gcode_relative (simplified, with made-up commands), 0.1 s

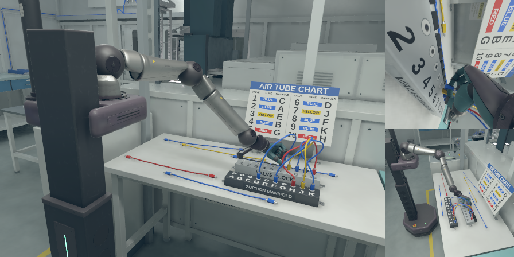R 570 -530 61, 0 -79 -61, 100 0 0, 0, tips 16 36 106, 18 57 108, 7 45 63, -10 43 56, -22 42 51. Base. Camera -614 -617 554, 87 40 -29, 42 -91 2

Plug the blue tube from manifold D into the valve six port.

G91 G1 X-0.2 Y2.1 Z-0.8 A1.8 B0.0 C0.0 S0.6
